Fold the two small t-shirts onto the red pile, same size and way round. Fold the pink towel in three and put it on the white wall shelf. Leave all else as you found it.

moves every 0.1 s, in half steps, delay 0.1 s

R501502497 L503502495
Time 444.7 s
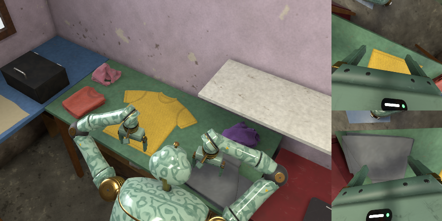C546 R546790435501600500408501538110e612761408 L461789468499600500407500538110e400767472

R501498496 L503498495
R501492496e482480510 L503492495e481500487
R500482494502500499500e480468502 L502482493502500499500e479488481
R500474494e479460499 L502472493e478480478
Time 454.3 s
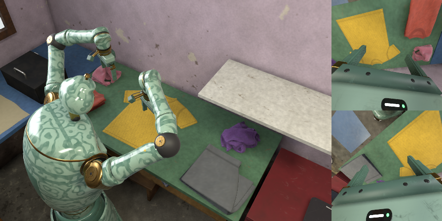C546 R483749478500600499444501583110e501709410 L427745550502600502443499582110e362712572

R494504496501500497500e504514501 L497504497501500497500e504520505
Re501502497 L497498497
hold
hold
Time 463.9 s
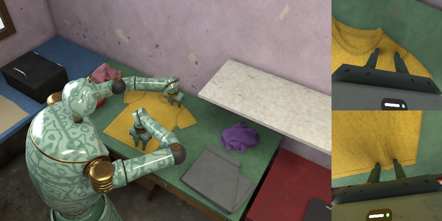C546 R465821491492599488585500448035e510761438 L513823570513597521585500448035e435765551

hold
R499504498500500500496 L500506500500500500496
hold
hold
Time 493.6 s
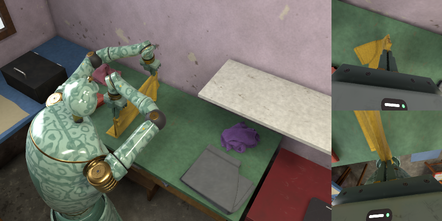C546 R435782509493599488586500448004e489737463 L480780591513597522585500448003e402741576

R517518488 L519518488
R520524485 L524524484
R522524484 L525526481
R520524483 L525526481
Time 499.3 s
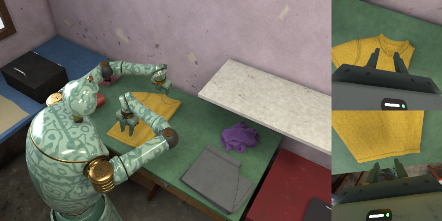C546 R446804503489599491585505448041e501753454 L494804581512595529585506448040e416753570

R458520526499500496500 L459520528488500502500
R463522522499500496500 L464522524490500501500
R471518516 L474518517494500500500
R480512509 L482512510496500501500
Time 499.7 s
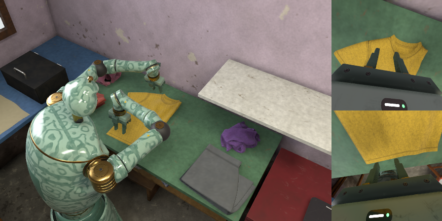C546 R437809509492599488585500448041e492754464 L485808587511597520585501448040e406756576

R490506503 L491506505
hold
hold
hold
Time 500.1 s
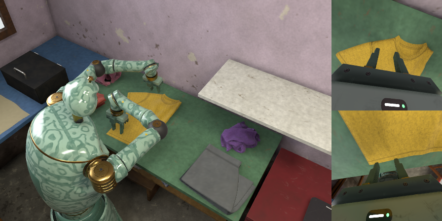C546 R434810510492599488585500448041e490756466 L483810589511598518585501448040e404757577

R501506497 L500506500498500501500
R503514497499498498500 L502516499
R505522496 L504526501498500501500
R505528496 L505530503498500501500
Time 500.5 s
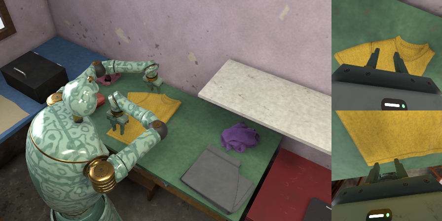C546 R435813510493599488586499448041e490756466 L483813589510598517585500448040e405758577

R507528496 L504530501496500501500
R506524494 L504526501
R503516497 L503520501498498501500
R501512497 L500514500
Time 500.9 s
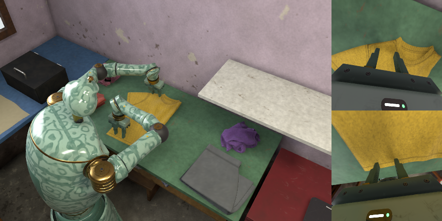C546 R436819509493599488586500448041e491760465 L484820590509598515585500448040e407762576

hold
hold
hold
R499500498 L500500500
R499502498 L500502500
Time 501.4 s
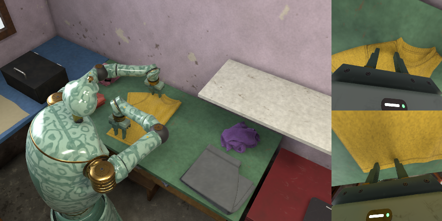C546 R436820509493599488586500448041e492761464 L484821590509599515586500448040e407763576

L500504500
R499502498 L500504500
R499504498 L499504498
R498504501 L499504498
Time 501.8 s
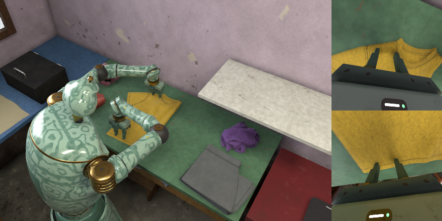C546 R436820509493599488586500448041e492761464 L484822590509599515586500448040e407763575

R498504501 L500504500
L500502500
R499504498 L500502500
L500504500
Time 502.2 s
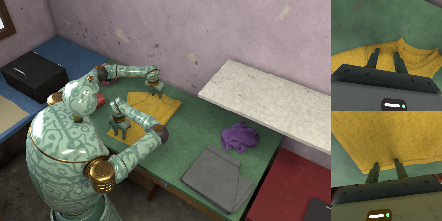C546 R436821509493599488586499448041e492762464 L484823590509599515586500448040e407764575

L500504500
hold
R499502498500500500491 L500504500500500500494
hold
R499504498500500500490
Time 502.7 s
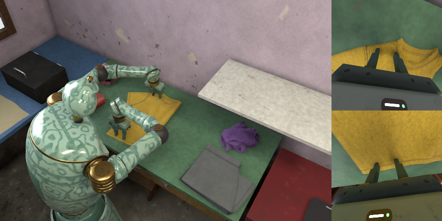C546 R436821508493599488586500448036e492762464 L484823590509599515586500448034e408764575

R499504498500500500503
hold
R500502500
R500504500498500501492 L500504500500500500494
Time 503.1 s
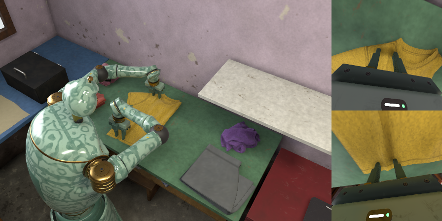C546 R436821508494599489585500448035e492762464 L484823590509599515586500448034e408764575

hold
hold
R500502500
R500502500500500500494 L498504501500500500493
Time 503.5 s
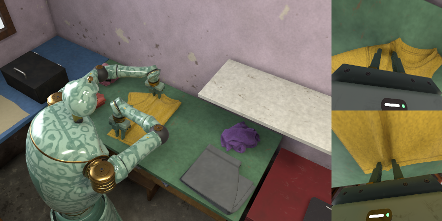C546 R436821508493599488585499448028e492762464 L484823590509599515586500448028e408764575

R500504500
hold
hold
R499504498500500500494 L500506500500500500495
hold
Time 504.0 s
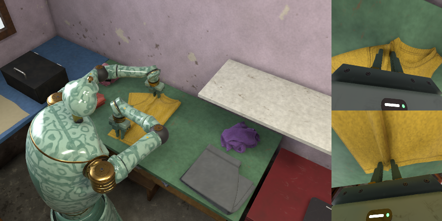C546 R436821508493599488585499448016e492762464 L484823590509598515586500448017e408764575

L500504500
hold
R500502500500500500494 L498504501500500500493
hold
R500504500
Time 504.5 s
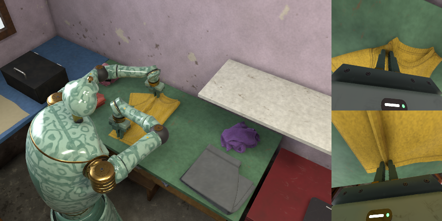C546 R436821508493599488585500448010e492762464 L484823590509598515585500448010e408764575

hold
R500504500500498500495 L500506500500500500495
R500504500500498500495 L500504500500500500495
R497504499498500501500
hold
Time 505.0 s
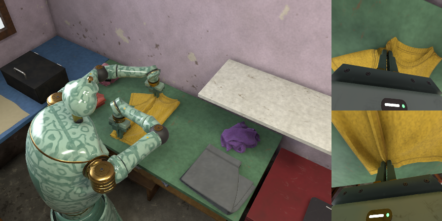C546 R436821508494599489586500448005e492762464 L484823590509598515585500448004e408764575

R500504500500500500500
R500504500500500500490 L499506503500500500490
L499504503
hold
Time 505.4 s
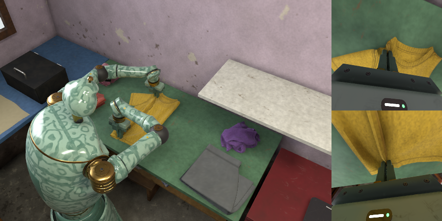C546 R436821508494599488585499448004e492762464 L484823590509598515585500448003e408764575

hold
L500504500500500500500
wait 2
R501496497 L504496499
R507488496 L509484495
R510478492 L514470491
R513470489 L518460486
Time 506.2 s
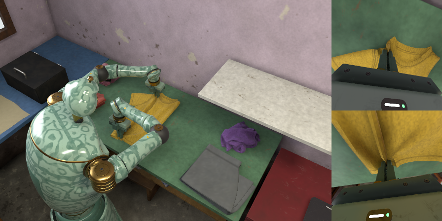C546 R437820508493599488585499448004e492761464 L485822590509599515585500448003e408763575

R515470489 L522458484502500499500
R517472488 L524460484504500499500
R517474488 L525462486503500497500
R517476488 L524462484503500497500
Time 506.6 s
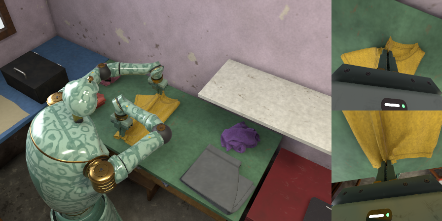C546 R441814506493599488585499448004e495757461 L490813587510598516585500448003e413758572

R520476489 L525462481504500499500
R519474488 L527464481504500499500
R519474488 L529464480503500497500
R520476489 L528464483505500496500
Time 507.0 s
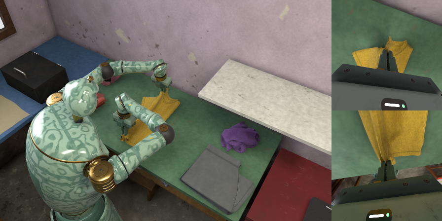C546 R445808503493599488585500448004e498753457 L496805583511598518585500448003e418754569

R519476488 L526462483
R519476488 L527464481504500499500
R520476489 L527464481504500499500
R522476489 L527464481503500497500
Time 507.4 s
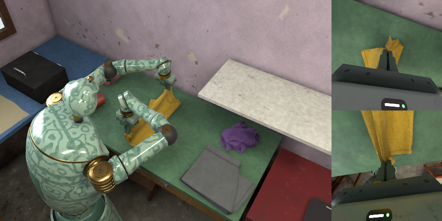C546 R449803501493599488585499448004e501749453 L503797579513597521586500448003e424749563

R519476488 L527464481505500496500
R519476488 L527464481
R522476489 L527464481503500497500
R520476489 L527464481503500497500
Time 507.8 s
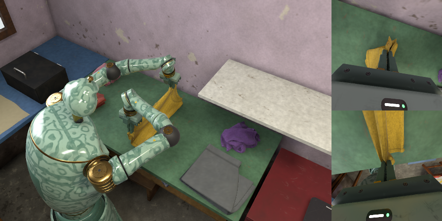C546 R454798499493599488586499448004e504745449 L509790575514596523585500448003e430745556

R516478491 L526468483504500499500
R516480491 L523472486504500499500
R513486494 L515480489
R507490496 L510486492503500497500
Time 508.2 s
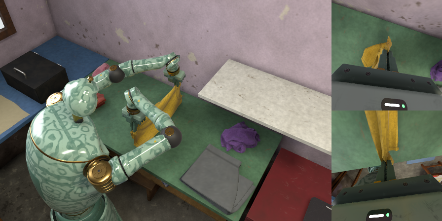C546 R458793497493599488586499448004e505742445 L515783571515595525586500448003e436742546

L505492496
R499498498 L499496498500500500500
hold
L500498500
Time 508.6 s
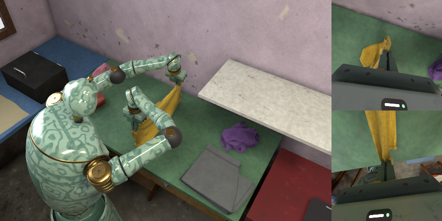C546 R460792496493599488585499448004e506741444 L517781570516595527585500448003e437741544

hold
hold
hold
hold
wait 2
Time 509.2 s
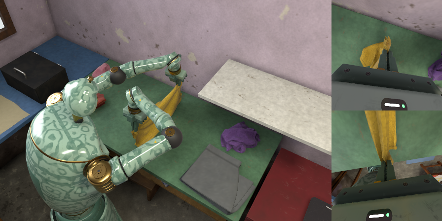C546 R460792496493599488585499448004e506741444 L517781570516595526585500448003e438741543

hold
L497500499
R494504502 L492506502
R489508504 L487512506498500501500
R483514507 L481520512497500503500
R480520509 L475528514497500503500
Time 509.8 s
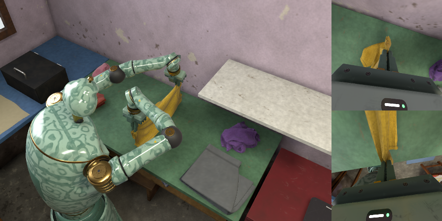C546 R459793497493599488586499448004e505742445 L515783571516595526586500448003e436741546

R478522511 L471532516496500501500
R478520511 L471530516496502501500
R478520509 L471528516497502503500
R478520509 L471530516497500503500
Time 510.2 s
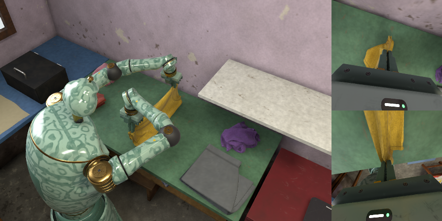C546 R454798499493599488585499448004e503745449 L510789575515596524585500448003e430745556

R478520509 L471530516496500501500
R478520509 L471528516494500502500
R480518509499500498500 L473528515494500500500
R480518511498500494500 L473528515493500498500
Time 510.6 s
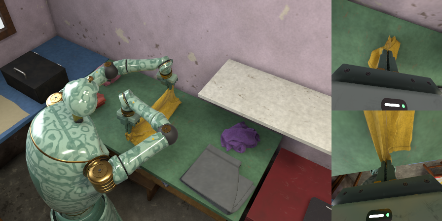C546 R449802501494599488585499448004e501748453 L504796578513597521585500448003e424748563

R480518511496500495500 L472528517492500496500
R480518509496500495500 L472526517492500496500
R480518509498500494500 L473528515492500496500
R480520511498500494500 L473528515492500496500
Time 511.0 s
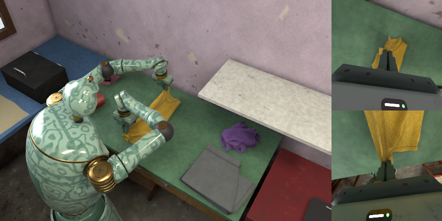C546 R445807504497599485585495448004e497749459 L498803582515598515585495448003e417753569

R480520511496500495500 L473528515492500496500
R480518509496500495500 L473526515492502496500
R480518509496500493500 L473528515494500496500
R480520509496500493500 L474528517496500493500
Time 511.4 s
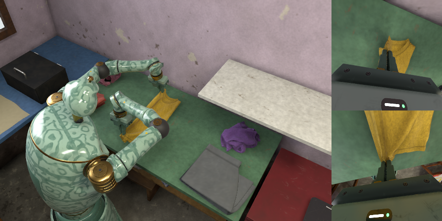C546 R441811506501598483585490448003e491751464 L492809585518598510585489448003e410758574

R482520510496500493500 L473530515496500493500
R482522510494500494500 L475528514496500493500
R483518507494500496500 L477524514496500493500
R487516504497500497500 L480522511496500495500
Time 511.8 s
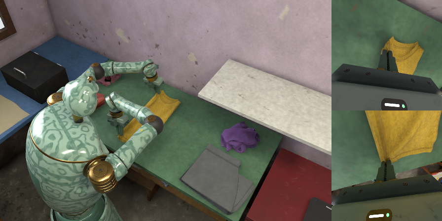C546 R437816508507597478584483449003e485752470 L486816589523597506584483448003e401763578

R489512504499500496500 L485516507497500497500
R492508502 L489512506499500496500
R496504501499500498500
hold
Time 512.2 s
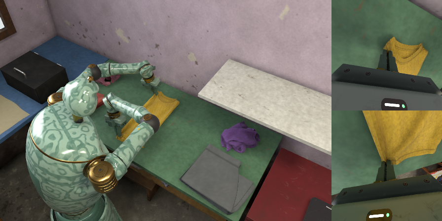C546 R435819509509597477584480449003e481753472 L483820591526596504583480449003e396766580

hold
hold
hold
R499500498500500500524 L500498500500500500524
hold
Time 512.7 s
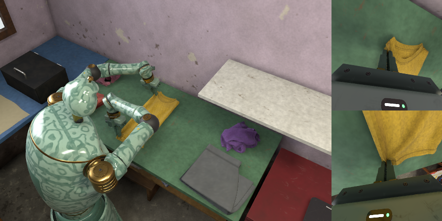C546 R435819510509597477584480449003e481753473 L483820591527596504583479449003e396766580

hold
hold
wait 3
R498498501
hold
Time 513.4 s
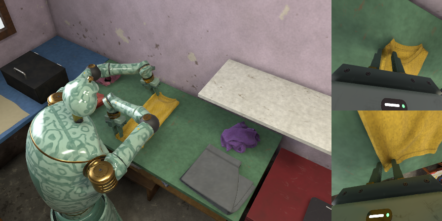C546 R435819509509597477584480449027e481753473 L483820591527596504583479449027e396766580

hold
hold
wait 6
R498482501500500500503 L497484499500500500503
R496466501500500500506 L496466501500500500506
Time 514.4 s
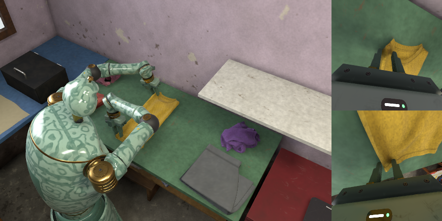C546 R434819510509597476584480449027e481753473 L483820591526596504583479449030e396766580

R494456502501496502500e499480498 L494454502498496501500
R499452503503492503500 L492452501496492501500
R511458501506484506500 L489458497494484502500
R520468498508474512503 L486464494492476502503
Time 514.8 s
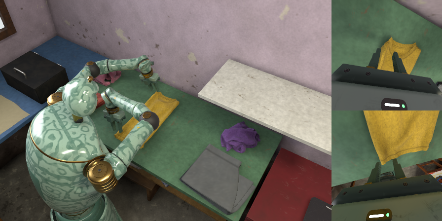C546 R434809510508597479586482453033e481749472 L481810592526597504586479453033e396762581

R532472496511472513500 L482470489490474503500
R544474494510472511500 L481472485490474501500
R552476492510472511500 L477474482490474501500
R558478492511472513504 L477476480490474503504e487500504
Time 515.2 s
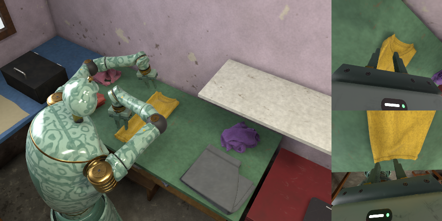C546 R443803509503599487596494472036e490745465 L477804589524597502594477473036e393759582

R562480490511472513500 L476478476490474503500
R563484492510472511500 L477482474490474503500
R561486495510472511500 L476484472490474503500
R558488496510472511503 L478488471490474503503
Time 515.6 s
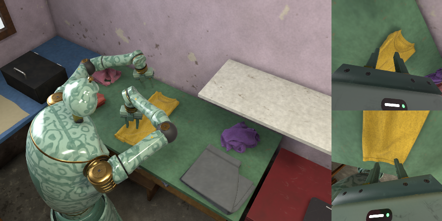C546 R456799508494600495600505493040e501744453 L472799584522598500597478494040e389759583

R550492499510472511500 L480492471490472503500
R543496503510472511500 L483494472490472503500
R536498507511470507500 L484496471490472503500
R533498510511470503500 L488500470490472503500
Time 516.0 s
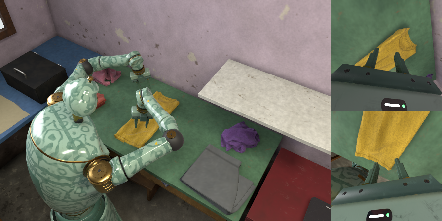C546 R467798508485599501598514516043e507745443 L468798578520598498596480517043e387759583

R530500514511470501500 L488500470490470503500
R531502519511470501503 L486500471491470505503
R532502521511470501500 L486502469491470505500
R533502523510470499500 L487502466493470504500
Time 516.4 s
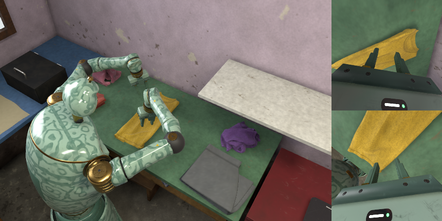C546 R474798512483598505591513540043e508746441 L465798571518598496590485540046e386761583

R531502526510468499500 L486504464493470504500
R530504528511468501504 L486506464491470505500
R529508531513470500500 L488506464490470503500
R528510535512470498500 L490508461490470503500
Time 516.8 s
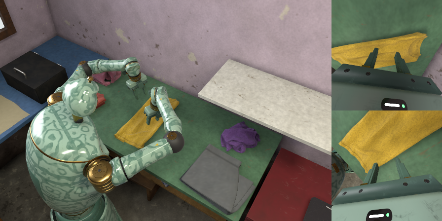C546 R481799518481598509578510561047e508747442 L463799564517598495578490561046e386763583

R527510538510468499500 L489512459491470505503
R525512538510470499500 L490512461491470505500
R522512535510474499500 L490512463493472504500
R517512532510476499500 L491512467495476504500
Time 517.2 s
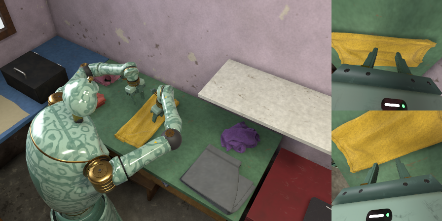C546 R487802527478597512562504578047e505749447 L461802555515599492562497578049e387766583

R512510525508482499500 L494510475494482502500
R507508517504488501500 L496506482496488501500
R502502508502494499500 L499502490
hold
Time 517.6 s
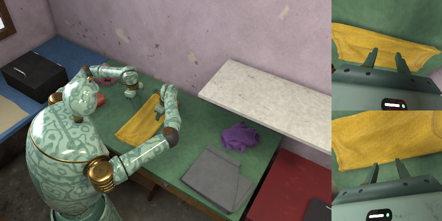C546 R490804532476596514552501586047e503751451 L460804550515598491552500586049e388770582

R500498500
hold
L500500500
R497506499 L498508501
R496516501 L498518501
